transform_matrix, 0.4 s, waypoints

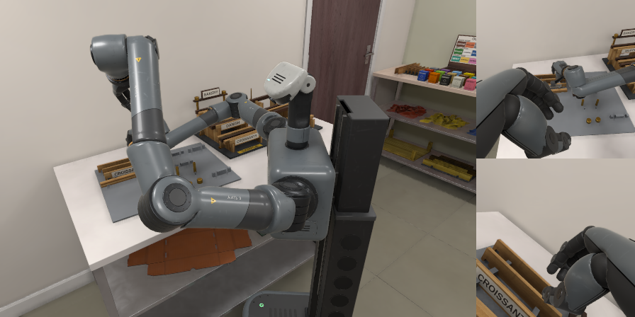R 704 -360 128, 34 -19 -92, 71 -59 38, 18, tips 17 30 123, 25 65 125, 6 65 125, -14 64 121. L 466 -4 447, -40 -34 -85, -76 64 10, 29, tips 17 -24 123, 26 -70 125, 6 -70 124, -15 -70 121. Base. Camera 146 809 728, 8 -87 -48, -100 -8 -3
right matrix: 0.614 0.714 0.336 0.704 0.787 -0.588 -0.189 -0.360 0.062 0.380 -0.923 0.128; gripper: 0.018; thumb: 0.017 0.030 0.123; index: 0.025 0.065 0.125; middle: 0.006 0.065 0.125; ring: -0.014 0.064 0.121
left matrix: -0.511 -0.761 -0.400 0.466 -0.688 0.641 -0.341 -0.004 0.516 0.101 -0.851 0.447; gripper: 0.029; thumb: 0.017 -0.024 0.123; index: 0.026 -0.070 0.125; middle: 0.006 -0.070 0.124; ring: -0.015 -0.070 0.121
base: 0.000 0.000 0.000

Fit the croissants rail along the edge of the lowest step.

right matrix: 0.816 0.518 0.257 0.740 0.576 -0.767 -0.283 -0.338 0.051 0.379 -0.924 0.079; thumb: 0.017 0.031 0.123; middle: 0.006 0.064 0.125; ring: -0.014 0.065 0.121
left matrix: -0.510 -0.761 -0.401 0.466 -0.687 0.641 -0.342 -0.004 0.517 0.101 -0.850 0.447; index: 0.025 -0.069 0.125; ring: -0.014 -0.071 0.121
base: 0.000 0.000 0.001
